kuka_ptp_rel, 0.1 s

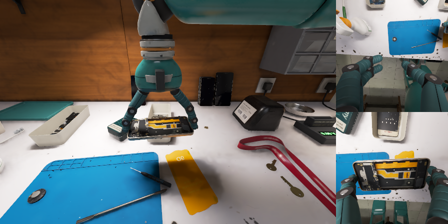R joints 85 27 -68 90 -103 92 -18, 445 14 878, 0 0 -100, 12 -99 1, 126, tips 0 -81 142, 12 80 143, -12 80 143. L joints 89 98 -63 132 -72 88 -33, 329 302 1033, 0 0 -100, 1 -100 0, 40, tips 0 29 145, 12 -28 146, -12 -28 146. Torso joints 469. Base. Head -1 29. Camera 199 0 1046, 88 -1 -48, -1 -100 0

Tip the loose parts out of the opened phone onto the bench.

R: PTP_REL {A1 0.03, A2 -0.13, A3 -0.03, A4 -0.28, A5 0.01, A6 -0.02, A7 -0.14}
L: PTP_REL {A1 -0.08, A2 -0.03, A3 -0.06, A4 -0.18, A5 -0.05, A6 -0.03, A7 -0.18}
SET_base({forward 1.0, left -2.1, turn_left -0.01})
